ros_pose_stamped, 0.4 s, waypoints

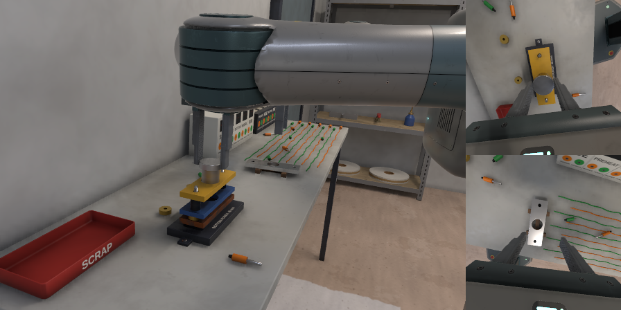R 470 -363 945, 0 0 -100, -6 -100 0, 84. L 582 56 946, 0 1 -100, -99 16 0, 51. Base. Camera 381 786 1194, 20 -94 -29, -97 -22 6
right_pose: {position: {x: 0.4697, y: -0.3627, z: 0.9446}, orientation: {x: 1.000, y: -0.029, z: -0.002, w: 0.001}}
right_gripper: {position: 0.0840}
left_pose: {position: {x: 0.5816, y: 0.0561, z: 0.9464}, orientation: {x: -0.649, y: 0.760, z: 0.002, w: 0.002}}
left_gripper: {position: 0.0509}
base: {forward: 0.0000, left: 0.0000, turn_left: 0.000}

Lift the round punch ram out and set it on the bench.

right_pose: {position: {x: 0.4696, y: -0.3622, z: 0.9444}, orientation: {x: 1.000, y: -0.029, z: -0.002, w: 0.001}}
left_pose: {position: {x: 0.5498, y: 0.0268, z: 0.9980}, orientation: {x: -0.649, y: 0.761, z: 0.002, w: 0.000}}
left_gripper: {position: 0.0409}
base: {forward: 0.0004, left: 0.0000, turn_left: 0.000}
